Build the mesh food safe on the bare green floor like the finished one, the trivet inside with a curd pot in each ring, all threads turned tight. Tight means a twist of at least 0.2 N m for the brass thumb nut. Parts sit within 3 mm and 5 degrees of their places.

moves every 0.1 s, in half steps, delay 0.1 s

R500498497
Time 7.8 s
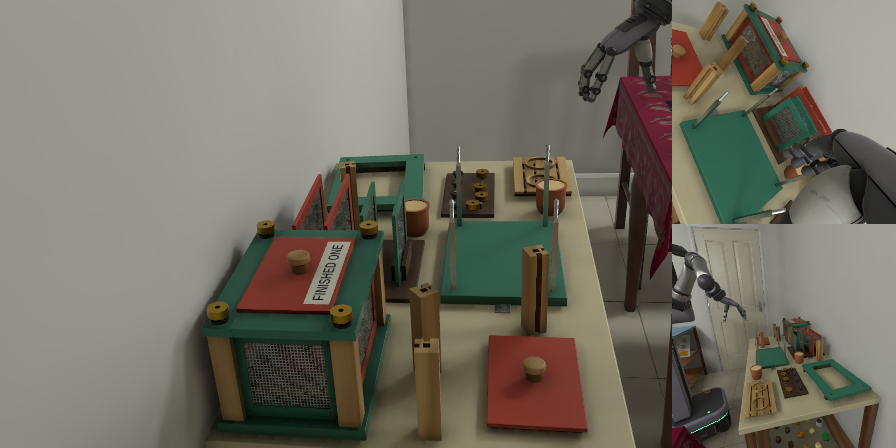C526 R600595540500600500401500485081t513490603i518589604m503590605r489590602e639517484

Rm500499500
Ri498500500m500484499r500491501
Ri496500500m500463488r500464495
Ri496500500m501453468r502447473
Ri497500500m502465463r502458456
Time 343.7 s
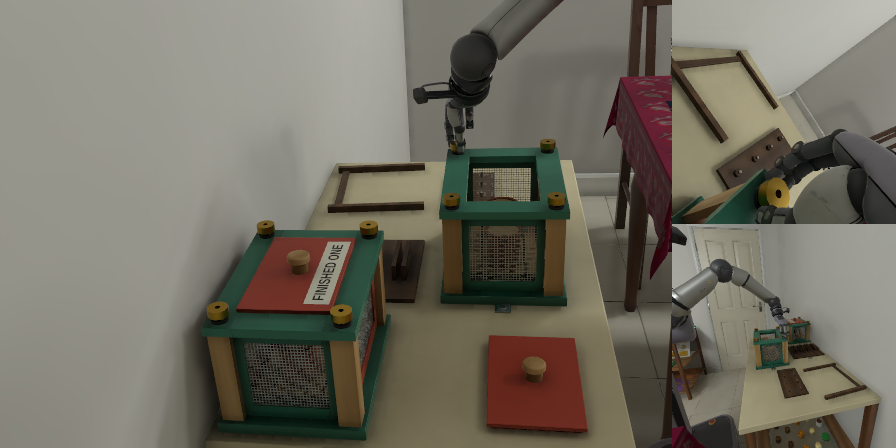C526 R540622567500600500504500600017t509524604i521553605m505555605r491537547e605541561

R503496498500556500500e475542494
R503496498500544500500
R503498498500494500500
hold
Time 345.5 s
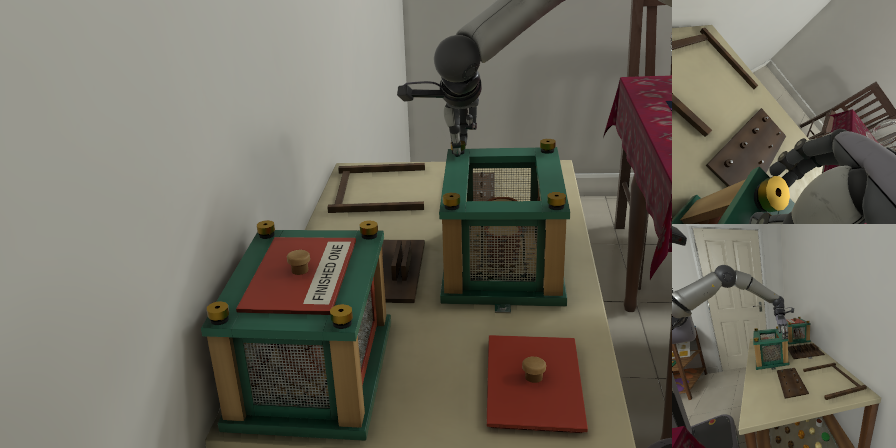C526 R540622567500600500524500597032t512517604i520562606m505562606r491535551e602547559

R502496499501488502500r500499503
R503494498501472502500
R504492499501442502500r500500501
R504494499500414500500
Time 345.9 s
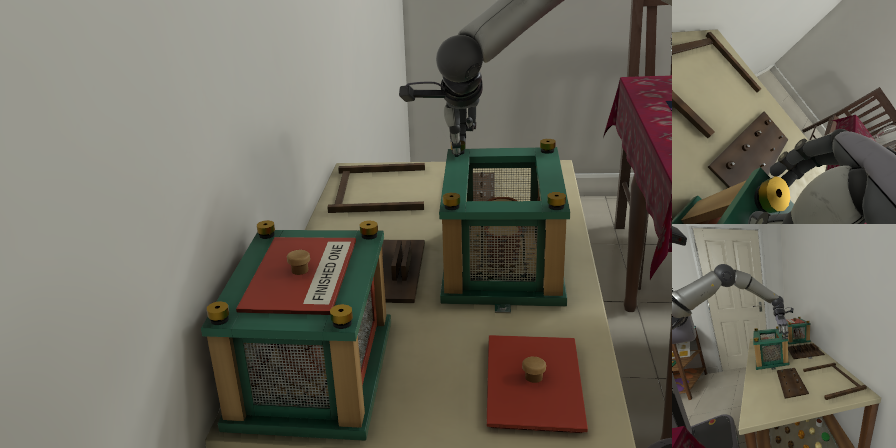C526 R540622567500600500518500598032t512517604i520562606m505561606r491534555e603545559

R503496500500392500500e547438535
R503498498500388500500
R503498498500418500500
R502498496500456500500
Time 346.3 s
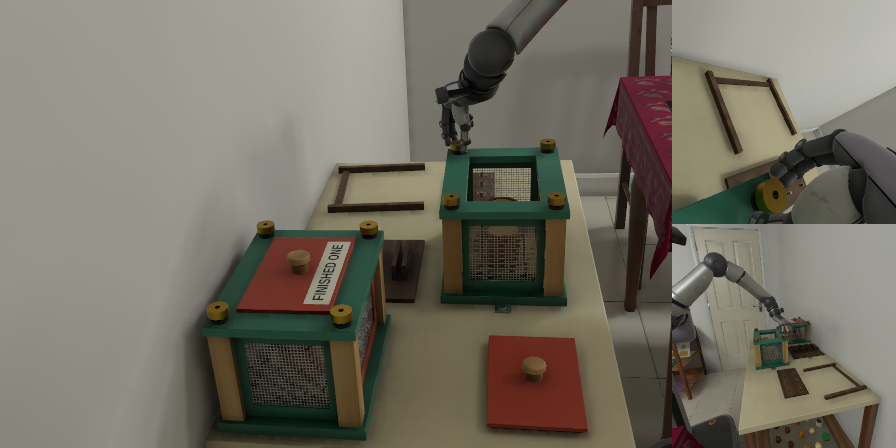C526 R540621568500600500462500593032t512517604i520562606m505561606r491534555e610535564

hold
R500498497
hold
Rt500502500i500498500m500498500
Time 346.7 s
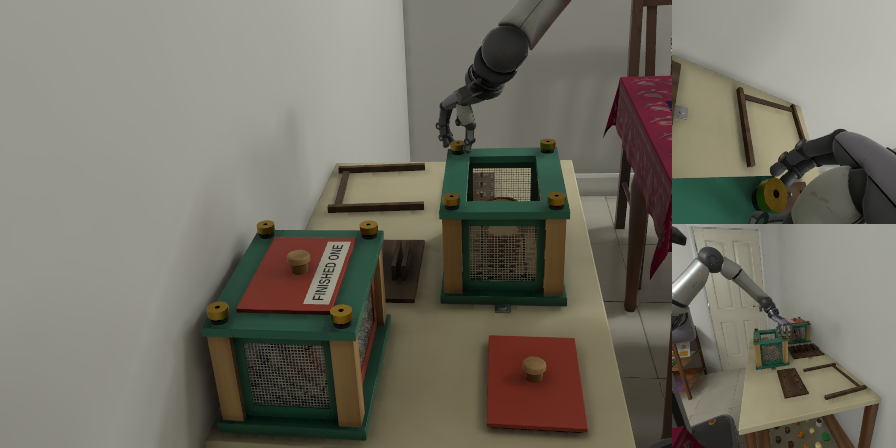C526 R541621567500600500445500583032t512517604i520562606m505561606r491534555e613533566

Rt501505499i500497499m500497499
Rt500502500i500497500m500497500
Rt500504500i500495500m500495500
hold
Rt500503500i500495500m500495500
Rt500501500i500495500m500499500
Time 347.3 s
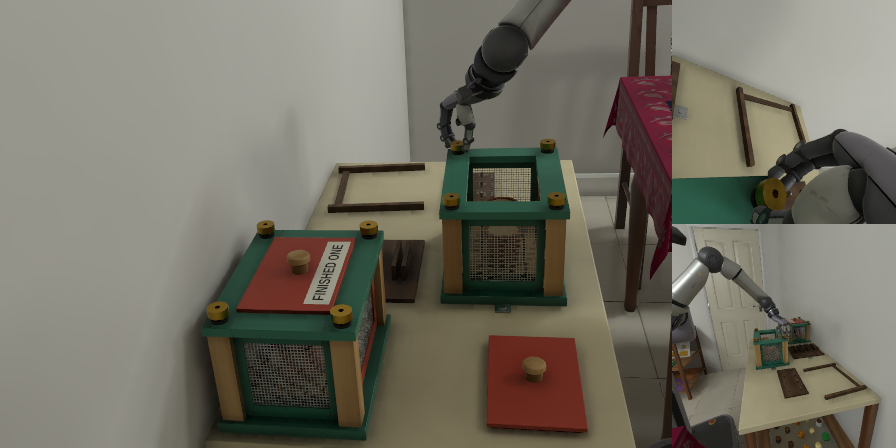C526 R541621567500600500445500584022t513521604i520556606m505556606r491534555e613533566

Rt501509498i500495499m500495498
Rt502522493i499490496m500489495r500500498
Rt502525490i498488495m499488494
R502498499t502522492i498490496m499490495r500500498
Rt502522492i498488496m500488495r500500498
R502498499500502500500m500489496r500500498
R502498499500512500500r500500498
R502498499500526500500
